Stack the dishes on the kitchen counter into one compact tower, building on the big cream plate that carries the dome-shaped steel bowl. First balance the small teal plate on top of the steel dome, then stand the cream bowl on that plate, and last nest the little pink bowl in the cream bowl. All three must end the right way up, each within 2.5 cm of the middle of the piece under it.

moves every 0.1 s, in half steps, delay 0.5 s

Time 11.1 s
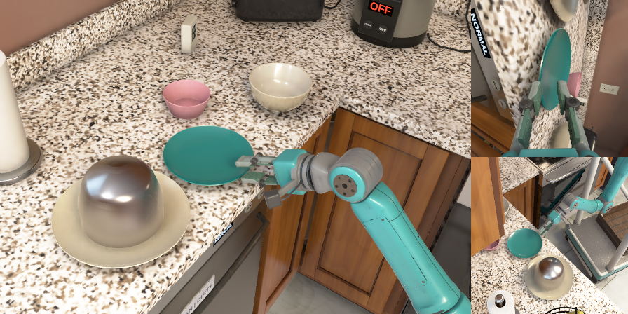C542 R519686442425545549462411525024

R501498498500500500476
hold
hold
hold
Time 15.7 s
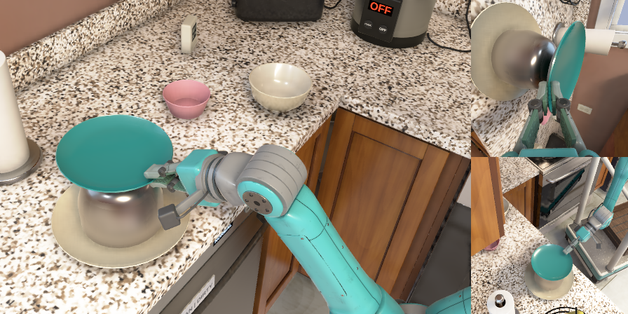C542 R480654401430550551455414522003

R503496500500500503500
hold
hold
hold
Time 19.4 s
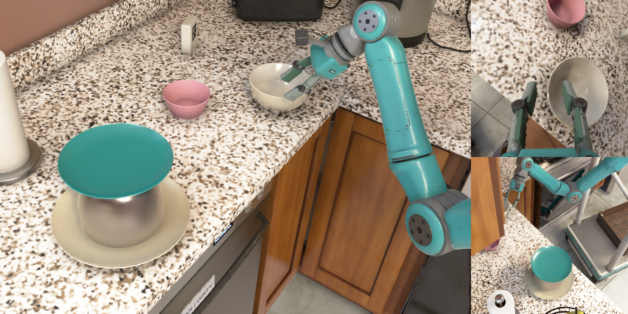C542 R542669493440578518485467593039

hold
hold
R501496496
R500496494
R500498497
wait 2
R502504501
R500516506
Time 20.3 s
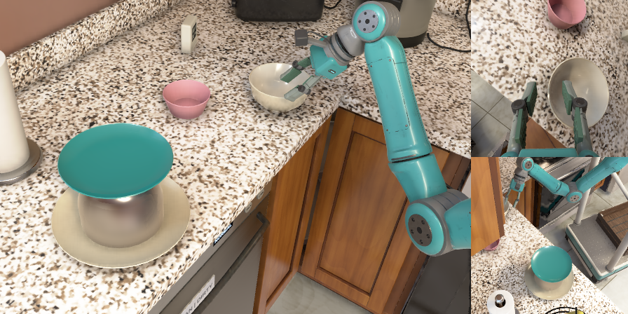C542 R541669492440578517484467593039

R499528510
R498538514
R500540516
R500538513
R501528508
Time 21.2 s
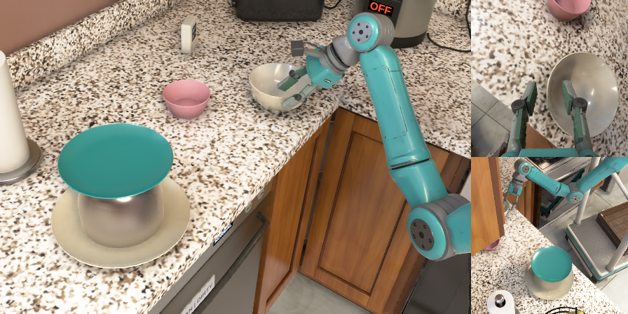C542 R541678496440578517484468593039

R501498498500502500461
hold
hold
R501496498
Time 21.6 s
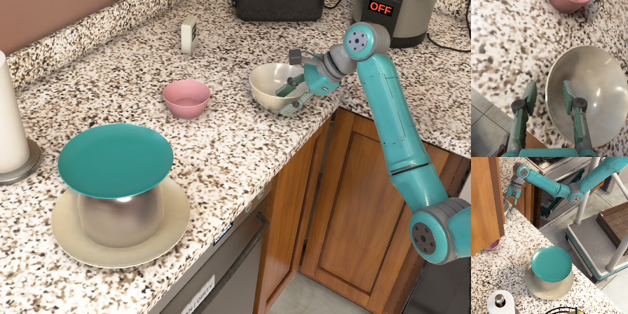C542 R540683498440578517484468593039

hold
hold
hold
hold
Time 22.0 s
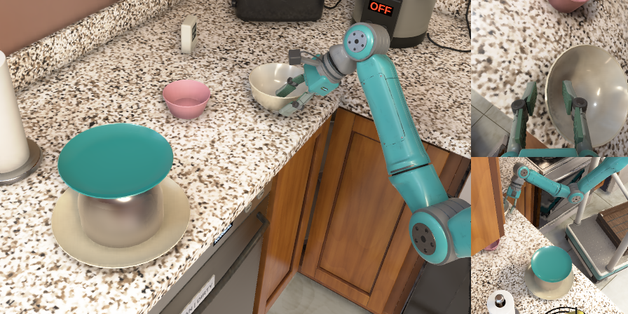C542 R540683498440578517485468593036

hold
hold
R501494498
R501492498
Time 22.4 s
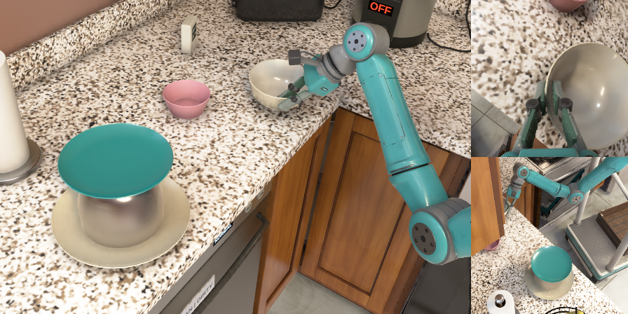C542 R540683498440578517485468594008

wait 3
R497486495
R488472490
R476454479500500500500
R464440465
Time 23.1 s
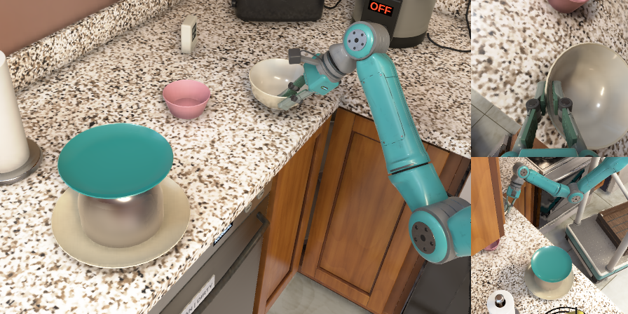C542 R540683498440578517485468594008

R453438447502498501500
R446444434
R443448425500500503500
R444448424502500504500
R445450422502498504500
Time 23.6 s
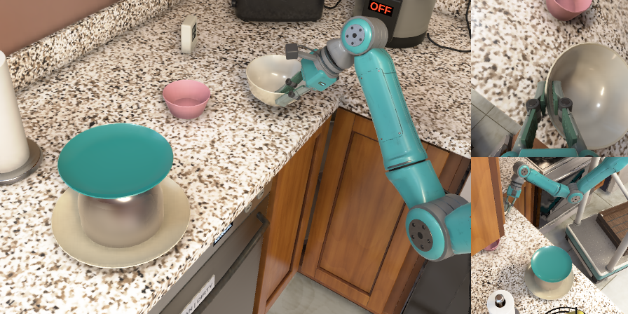C542 R537678495440579516485469594008

R442448423
R442448423500500503500
R444448424502500504500
R444450424
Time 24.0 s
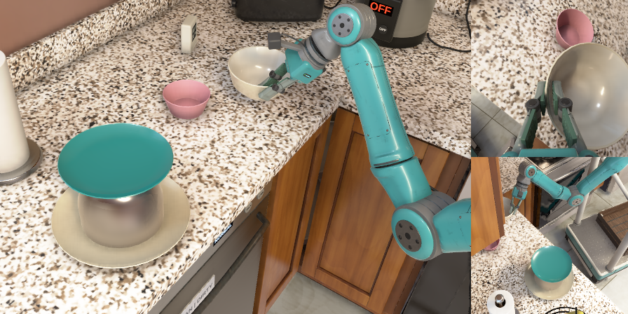C542 R526666482440578516485469594008

R444452424500500503500
R444454421500500503500
R442456420500498503500
R441460419
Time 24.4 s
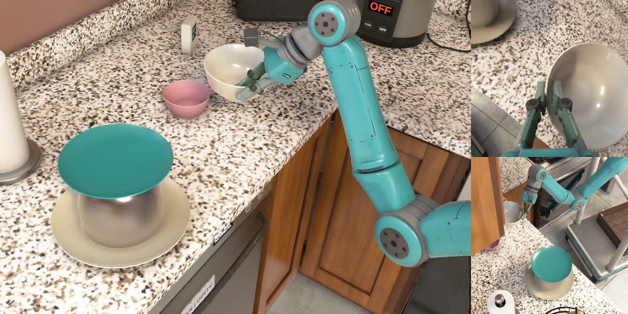C542 R513656466439577516485469594008

R441466419499500502500
R442474417497500500500
R442478414498498499500
R440484413498498499500
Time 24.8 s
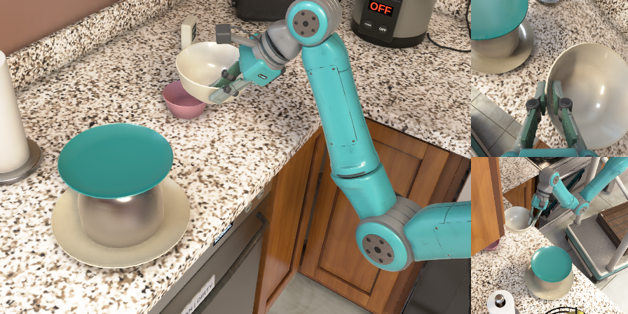C542 R501646449437576516486469594008

R440490413497500497500
R442494414497500497500
R443496415497500497500
R449504423497498497500
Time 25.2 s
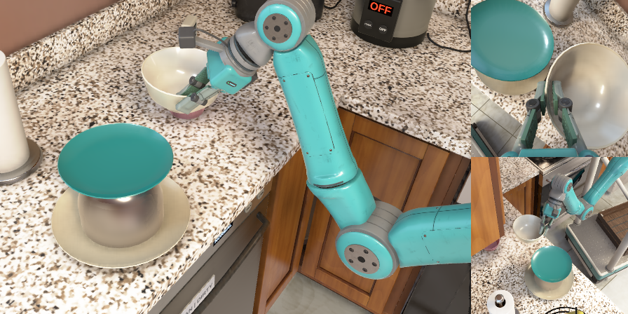C542 R487640431437576515486470594008

R458512435497498497500
R474518460
R487518478
R496510492
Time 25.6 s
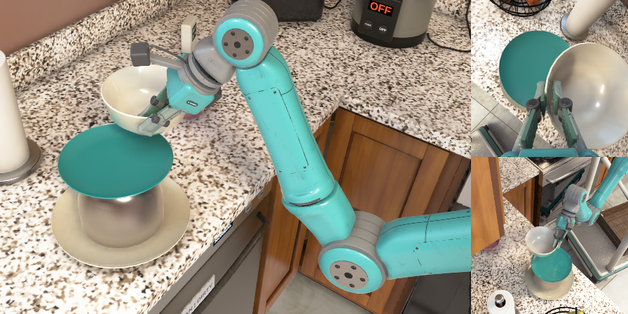C542 R474638412439579512485473595008

R503500497
hold
hold
hold
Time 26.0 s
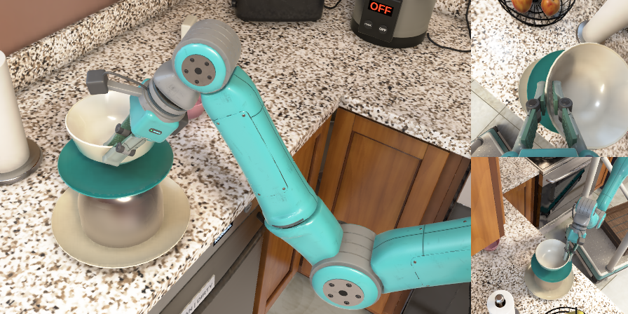C542 R464641399441580510484476596008

hold
R504496501
R505496504
hold
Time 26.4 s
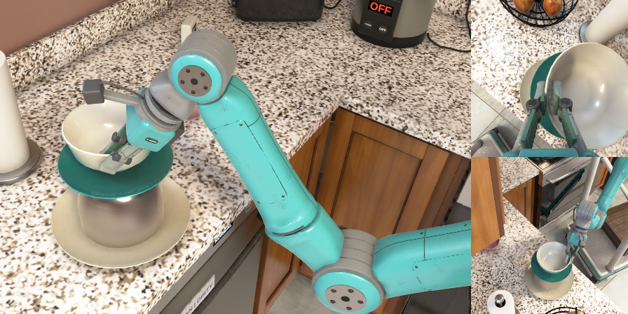C542 R463643397441580509483476596008

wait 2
R504504498503502500500
R503514500501504498500
R503518500
R504518501500500500515
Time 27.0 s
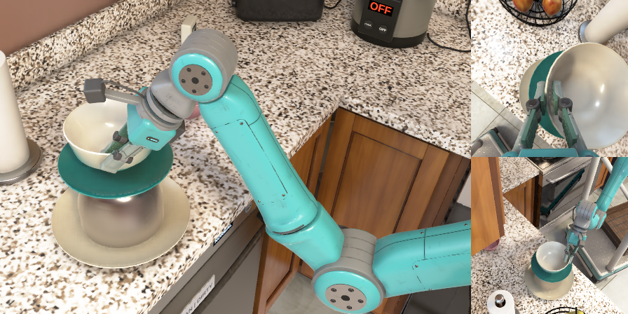C542 R464643398441580510484477596008

R504508501
R503500500
hold
hold
hold
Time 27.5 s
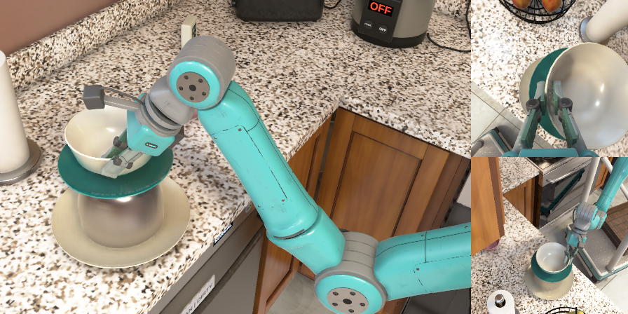C542 R464647398442581510485477596008

hold
hold
hold
hold
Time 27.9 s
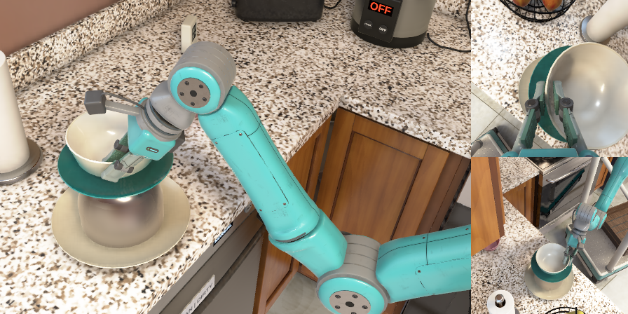C542 R464648398442581511485476596016

R501498498
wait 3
R507482495
R511466493500500503500
R516446490502500507500
R521436494502500507500
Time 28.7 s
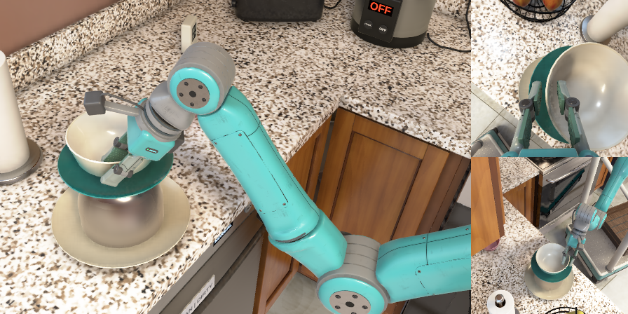C542 R463648398442581510485476596023

R533446523503504505500
R548462558505506507503
R554480582506506505500
R555492593506508505500
R552502599505508504500
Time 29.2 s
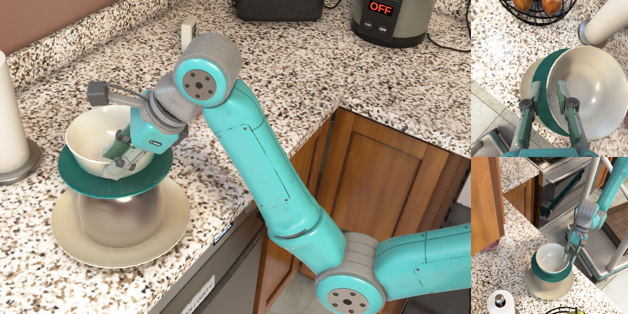C542 R465642397440579511485476596023

R550508599506508502500
R543516601504508501500
R534526599503508500500
R524538599503508497500
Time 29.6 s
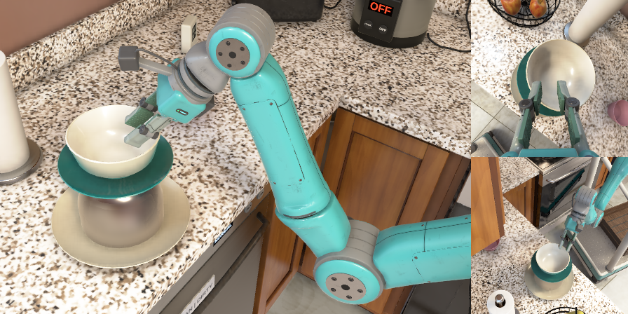C542 R474634407437576516490472595024

R515548597501506496500
R508554593500506494500
R502560591500506494503
R496564588501506493500
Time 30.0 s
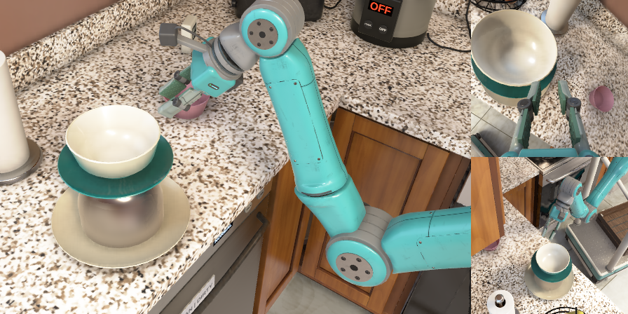C542 R484636429436574522496468595026

R493566586499506492500
R493566583498506493500
R493564583498506493500
R492558577498506493500
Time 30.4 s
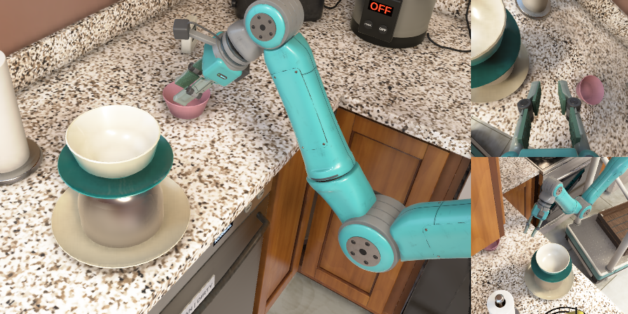C542 R487646451440576525499468595026

R494552566500506494500
R496538549501504496500
R497522529
R498508512501502498500
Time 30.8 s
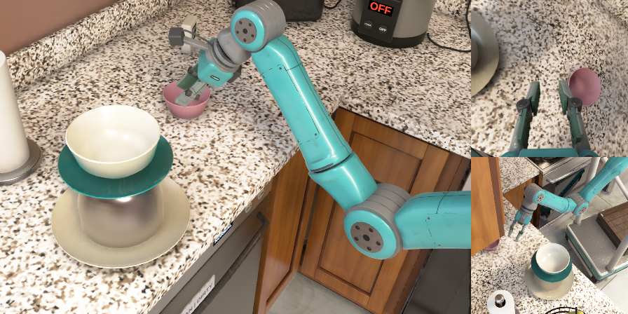C542 R486661470446580526502470595029

R500500503
hold
hold
hold
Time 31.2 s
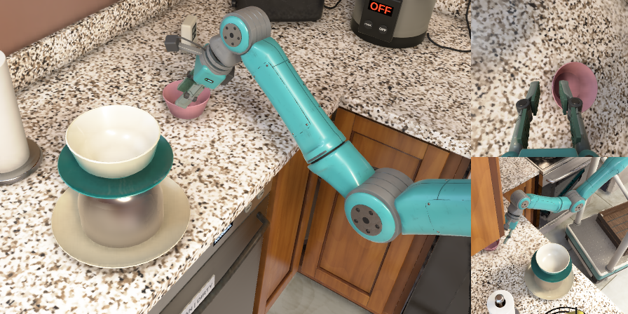C542 R484673485450583527503471596029

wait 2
R500498497
hold
R500496497
R501496498
hold
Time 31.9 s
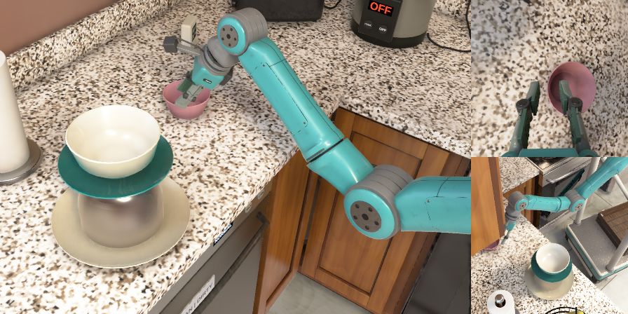C542 R484674487451583528504470595029

R503504500
R503514503
R504526508
R502536513
R502538510
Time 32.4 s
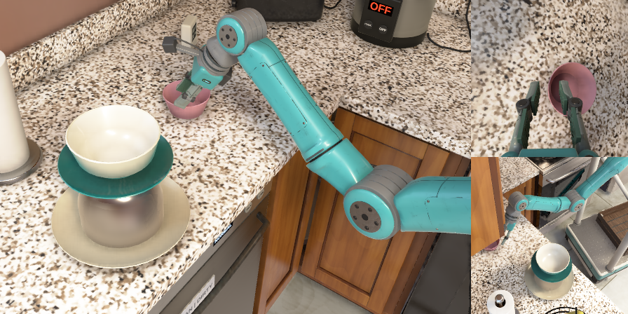C542 R483674487451583528504470595029

R502530507
R503518505
R503506503
hold
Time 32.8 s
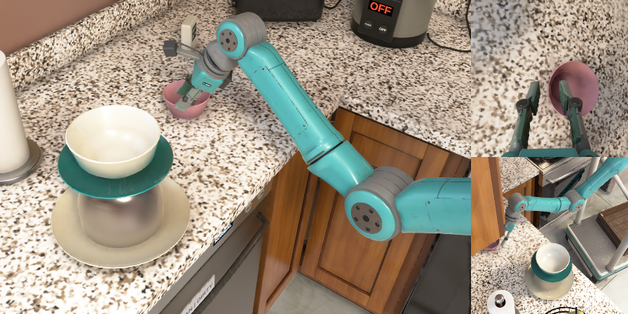C542 R484678488451583528504470595029

hold
R500496497500500500470
hold
R501496498
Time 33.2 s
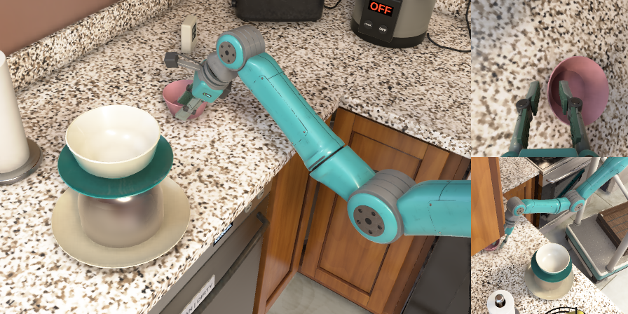C542 R484685490451583528504470595029

hold
hold
hold
hold
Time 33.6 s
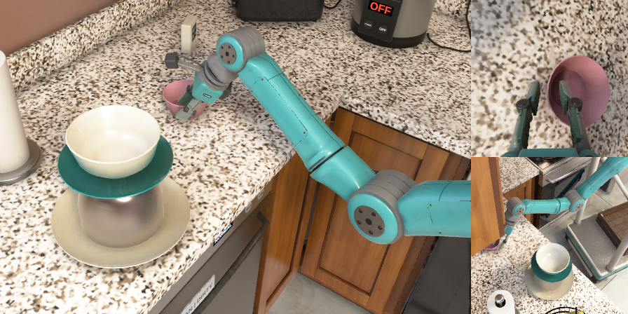C542 R484685490451583528504470595029

hold
R500484494499500502500
R498466487
R495444472497500503500
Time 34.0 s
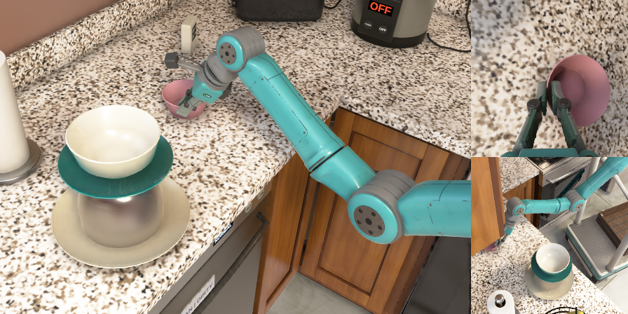C542 R484685490451583528504471595006

R492430457495500503500
R486420442495500503500
R484416429497500503500
R482416422499500504500
R484416423499500504500
R484416423496500505500
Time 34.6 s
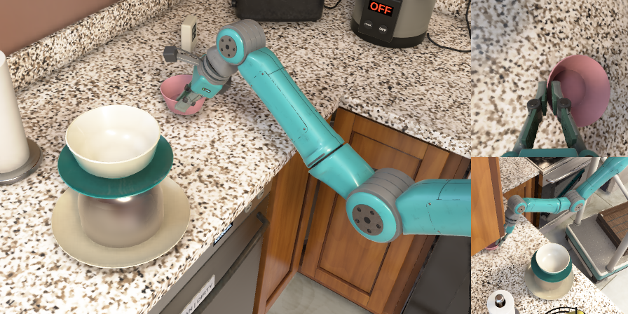C542 R483679487450583527504472596006

R482416422496500505500
R482418422499500504500
R482418422499500504500
R482420419498500506500
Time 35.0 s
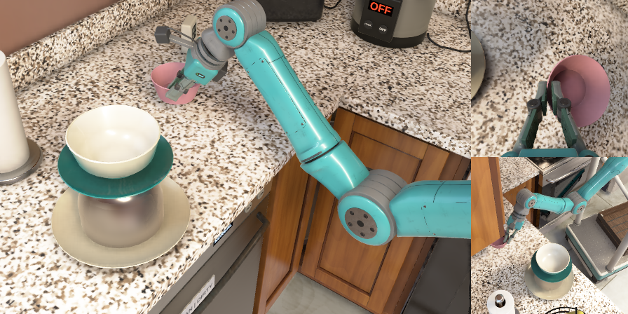C542 R480662472448582525506474596006

R483426415496500505500
R482434409496500505500
R479444404496498507500
R476460398495498509500
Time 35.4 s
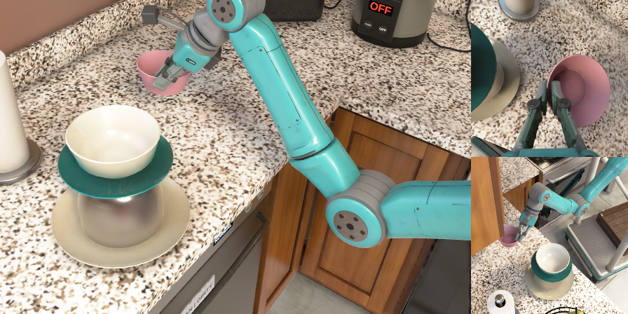C542 R476644456445580524507476597006

R477478394494500508500
R477498394493500505500
R477514400493500502500
R480540428491500495500
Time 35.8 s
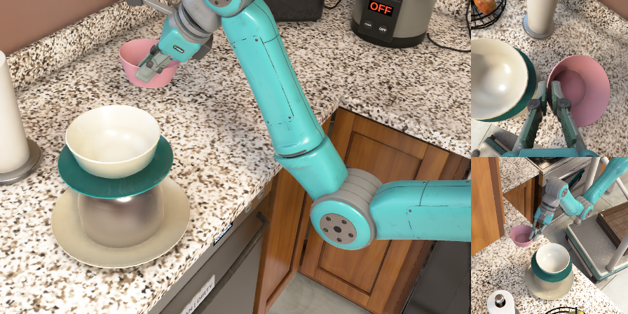C542 R471629437442579522508478597006

R484562457492500488500
R490558481495498488500
R498538493496500492500
R501516498497500495500
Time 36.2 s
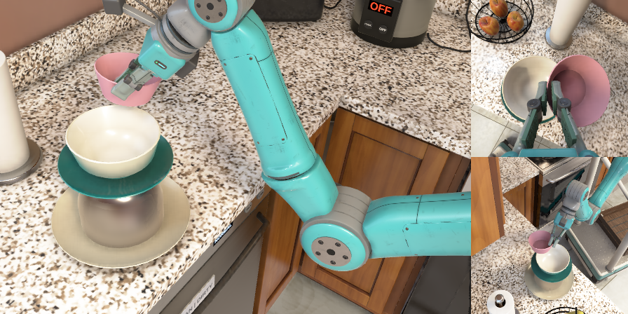C542 R466624415438576519509482598006

R503502500
hold
hold
R503496500
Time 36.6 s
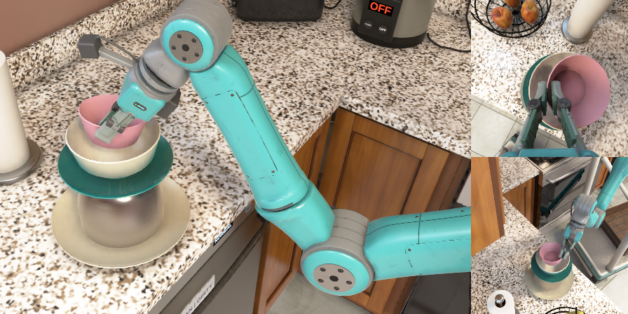C542 R462635404443581515508487599006

hold
hold
R504496501
hold
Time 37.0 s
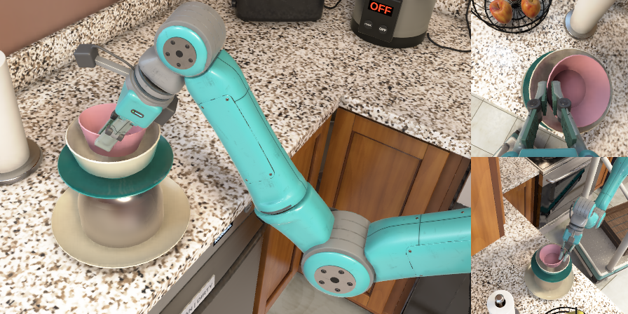C542 R462637404445583514507488599006

hold
R503498500
hold
R503498500
R503502500500500497500
R502506501500498494500
R500512500499498492500
R500516500499498492500
R500516500
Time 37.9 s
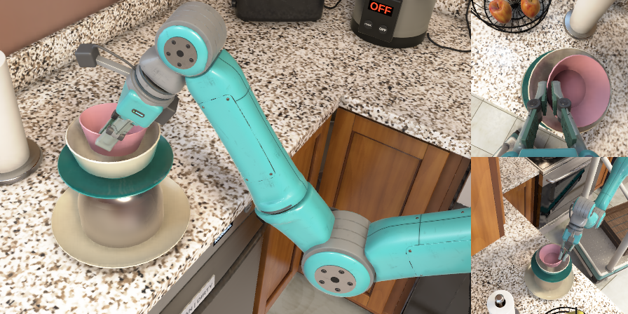C542 R462638404445583514507488599006

R502514501
R503512500
R503508500500500500510
R503502500500500500509
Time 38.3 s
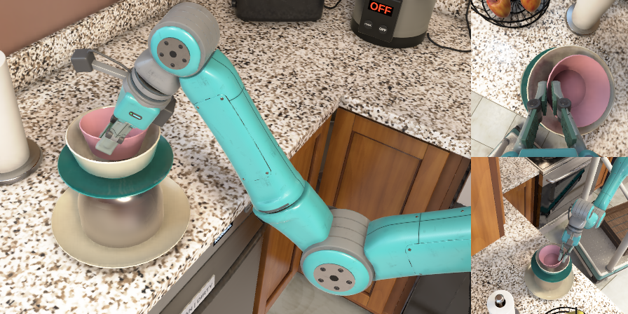C542 R461640404449585513506489599006

hold
hold
hold
hold
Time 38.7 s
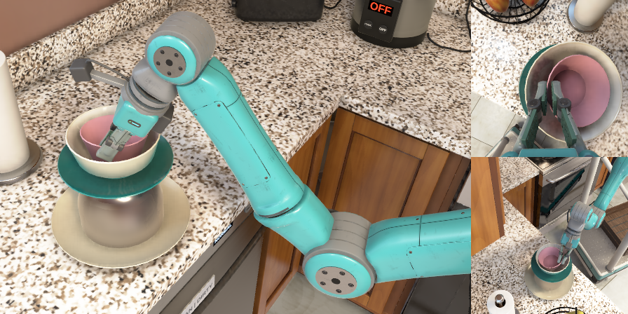C542 R461644404450586512505489599006

hold
hold
R503482497500500503500
R504466495502500507504
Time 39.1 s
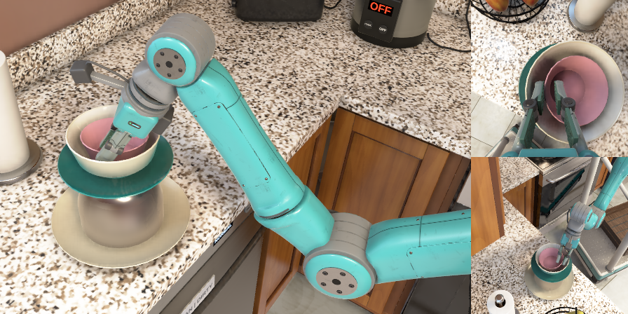C542 R461644404450586512505489599015

R509448492504500511500
R519438487506500515533
R549448476506500524500
R580468468508500531540
R588480467510500529537
R578484469509500526526
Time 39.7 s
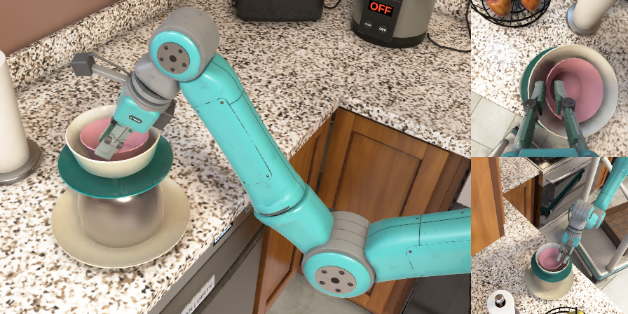C542 R462640404448584513505488599015

R558490478506500518500
R538494485502500513500
R519496493
hold
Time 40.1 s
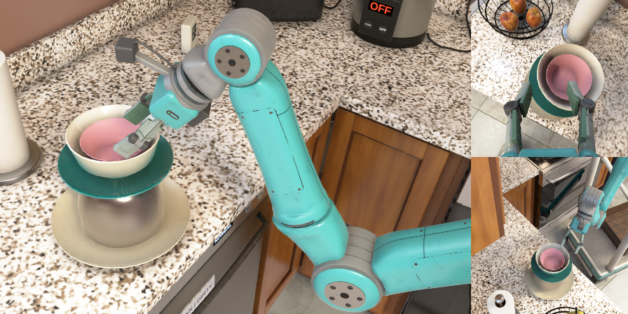C542 R474630399433572518508484598064

hold
hold
hold
hold
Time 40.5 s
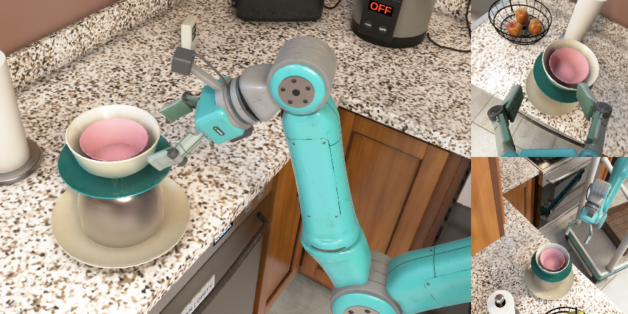C542 R484629395424562520511481598079

hold
hold
hold
hold
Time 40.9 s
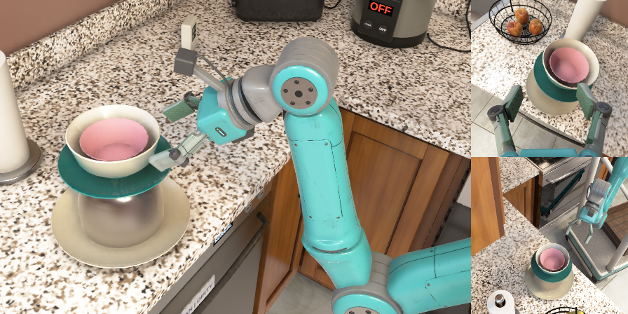C542 R484629395424562520511481598079

hold
hold
hold
hold
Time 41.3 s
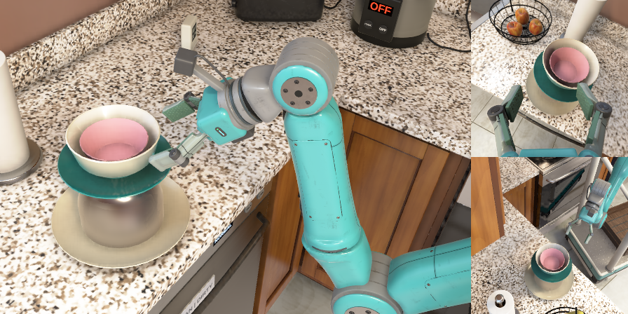C542 R484629395424562520511481598079

done
